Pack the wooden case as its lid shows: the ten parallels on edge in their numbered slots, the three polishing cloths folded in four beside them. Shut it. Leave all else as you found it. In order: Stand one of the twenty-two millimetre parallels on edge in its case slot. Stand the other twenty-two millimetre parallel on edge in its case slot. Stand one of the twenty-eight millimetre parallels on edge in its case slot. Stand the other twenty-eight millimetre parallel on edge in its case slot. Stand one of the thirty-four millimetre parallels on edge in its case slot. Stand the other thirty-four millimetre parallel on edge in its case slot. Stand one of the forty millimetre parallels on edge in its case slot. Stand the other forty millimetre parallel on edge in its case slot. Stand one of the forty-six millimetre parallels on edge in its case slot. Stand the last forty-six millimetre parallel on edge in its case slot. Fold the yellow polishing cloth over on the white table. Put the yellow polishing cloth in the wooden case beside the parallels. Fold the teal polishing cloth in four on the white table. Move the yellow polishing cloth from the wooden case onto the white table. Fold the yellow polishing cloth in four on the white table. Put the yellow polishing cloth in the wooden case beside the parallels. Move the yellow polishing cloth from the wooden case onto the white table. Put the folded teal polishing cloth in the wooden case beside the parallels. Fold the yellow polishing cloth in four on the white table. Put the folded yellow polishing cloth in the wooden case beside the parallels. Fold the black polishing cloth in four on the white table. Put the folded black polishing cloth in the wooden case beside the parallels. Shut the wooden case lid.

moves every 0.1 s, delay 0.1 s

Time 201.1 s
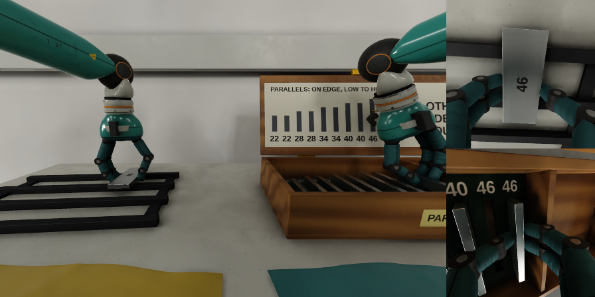C512 R600531337545589494589455502011t500485645i512512646m488512647e611460278 L444540357500600500600500507042t500531646i512472647m488471647e411463292 E500512

Lt500466485i500525491m500525492
Rt500501500 Lt500465485i500527491m500526491
Lt500466485m500527491
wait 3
R500501500
R500502500
hold
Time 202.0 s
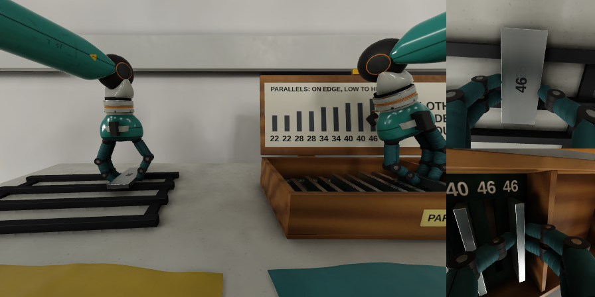C512 R600531337545589494589455502010t500485645i512513646m488512647e611460278 L444540357500600500600500507040t500528645i512472646m488472646e411463292 E500512

hold
hold
R500499500
R500498500
R499494500
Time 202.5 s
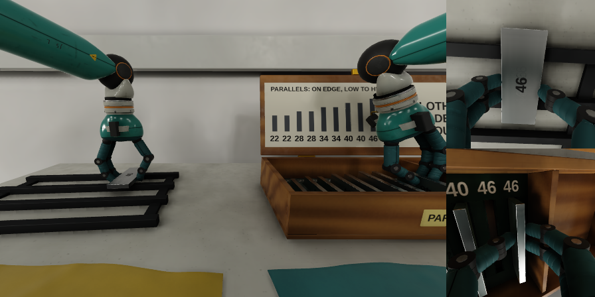C512 R600531337545589494589455502010t500485645i512513646m488512647e611460278 L444540357500600500600500507039t500528645i512472646m488472646e411463292 E500512

R499491500e499494500
R499491500e499492499
R499492500t500499500i500501500m500502500
R499494500i500502500
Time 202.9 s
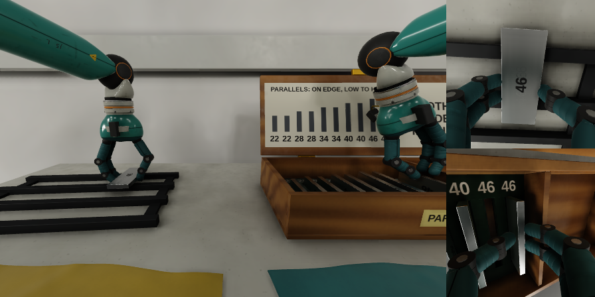C512 R600528337545589494589455502010t500485645i512513646m488512646e610458278 L444540356500600500600500507039t500528645i512472646m488472646e411463292 E500512

R499497500
hold
hold
hold
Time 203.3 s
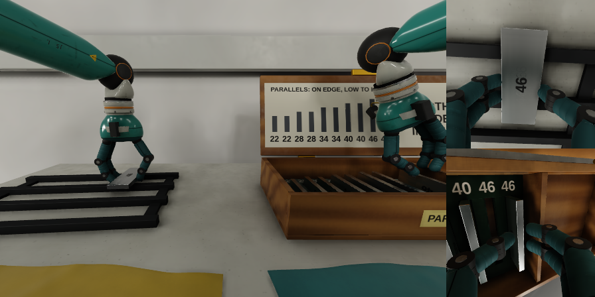C512 R599527337545589494590455502013t500484645i512514646m488514647e610458278 L444540356500600500600500507039t500528645i512472646m488472646e411463292 E500512

R500499500 L500499500
R500497499 L500497500
R498492499501500501500 L500492500
R496486498501500503500t500496500i500504500m500505500 L501487500
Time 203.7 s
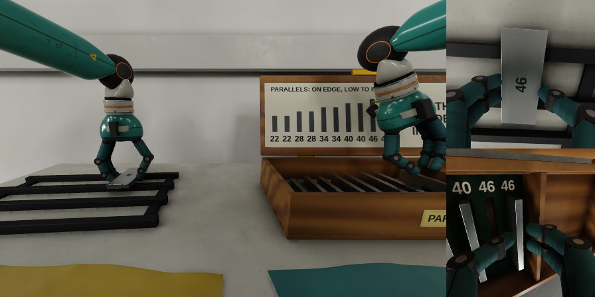C512 R599526336544589494590456502013t500484645i512515646m488514647e610457278 L444539356500600500600500506040t500528645i512472647m488472646e411463292 E500512

R493479496502500506500 L503483499500500499500
R489475494503500509500t500496500i500504500 L505480496500500497500e496487497
R481476494503499510500t500496500i500504500m500504500 L510477493501500493500
R474480494503499509500 L516477489501500489500
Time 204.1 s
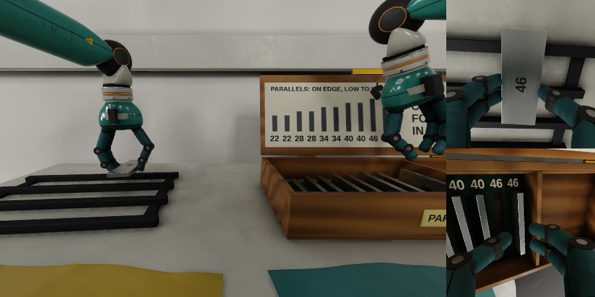C512 R595517335535594498594465500021t500480645i512518646m488519647e613454274 L445532355504600500600496507039t500528645i512472647m488472646e410459291 E500512

R466485495501500506500 L521477487501501485500
R461489497500500503500e485492511 L524478486501501483500
R458491498500500502500 L523480485501501482500
R457491497500500502500 L522481484502501482500
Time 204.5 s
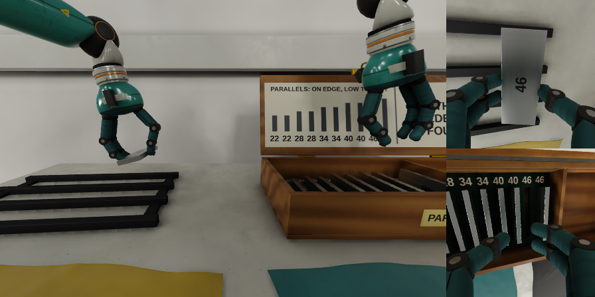C512 R579510334528596500596472500026t500478645i512521646m488521647e611450275 L455523349526597501596474505039t500528645i512472647m488472646e402456287 E500512

R457492497 L519486485501501482500
R457492498500500502500 L516490487501501482500
R457492498 L513494488501501482500
R457491498500500502500 L512495488501501482500
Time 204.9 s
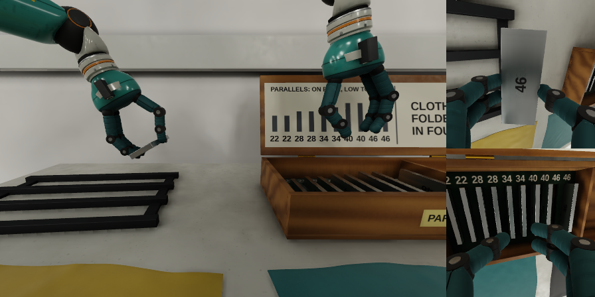C512 R560507333525597500597475500026t500478645i512521647m488521647e602449282 L464517343551586502586449504039t500528645i512472647m488472646e393458282 E500512

R457491497e472494513 L512496488500501482500
R458491497499500502500e470493512 L512496488500501482500
R457492498 L513496487501501482500t500467486i500528490m500528490
R458492498500500502500 L512496488501501482500
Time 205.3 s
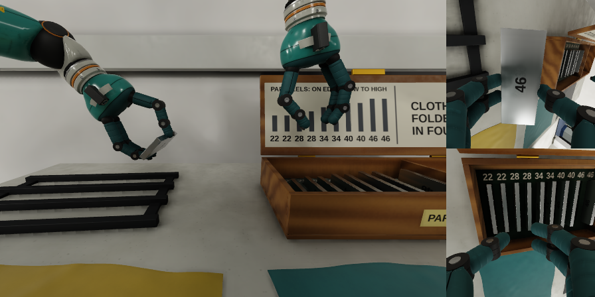C512 R541503332523597500597477500026t500478645i512521647m488521647e589447288 L470515338572569502569428503039t500528645i512471647m488471646e386465277 E500512

R458492498 L512497487501501482500
R458491498500500502500 L512496488501501482500e491518491
R459492497 L512496488501501482500
R461495498500500501500 L513497488500501482500
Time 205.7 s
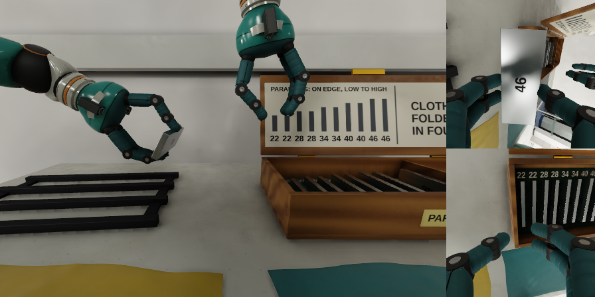C512 R522499332520598500598480500026t500478645i512521647m488521647e575446292 L476513332588547501547412501039t500528645i512471647m488471646e382473273 E500512

R464496499 L513497487500501482500
R469499499500500501500 L513497487501500482500
R475501499e477498500 L514498487501500483500
R482502499 L515498488501501484500
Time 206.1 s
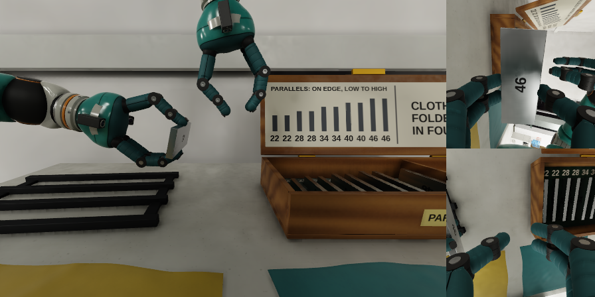C512 R507498332519598499598481500026t500478645i512521647m488521647e561446294 L482511327598522501522402501039t500528645i512471647m488471646e380485269 E500512

R490501500 L517497490501501486500
R496501500 L519498493500501489500
R499500500 L523498496500500493500
L526499498500500497500
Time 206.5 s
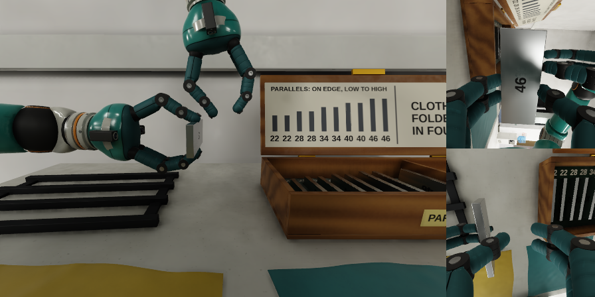C512 R503498332519598500598481500026t500478645i512521647m488521647e556446294 L490510323600503500503400500039t500528645i512471647m488471646e382497267 E500512

L524500499
L520500499
L513499500
L506499500
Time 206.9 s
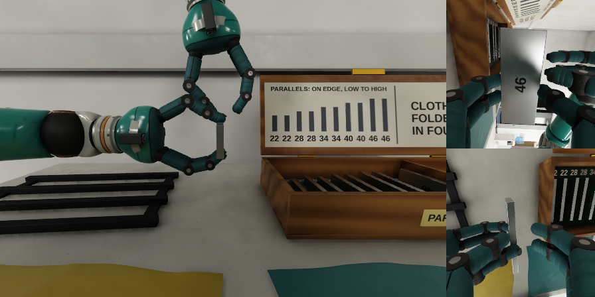C512 R503499332519598500598481500026t500478645i512521647m488521647e556446294 L499510322600502500502400500039t500528645i512471647m488471646e387501271 E500512

L502499500
hold
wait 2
R500501500
R500503500
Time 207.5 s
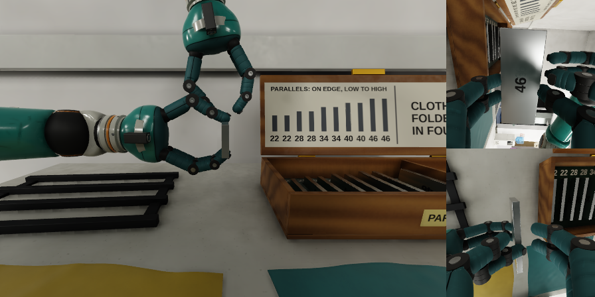C512 R503499332519598500598481500026t500478645i512521647m488521647e556446294 L500510322600502500502400500039t500528645i512471647m488471646e388501272 E500512

R500507499t500503499i500497499m500497499
R500510499t500502500i500498500m500498500
R500511500t500506499i500495499m500495499
R500510500t500514495i500489497m500489497
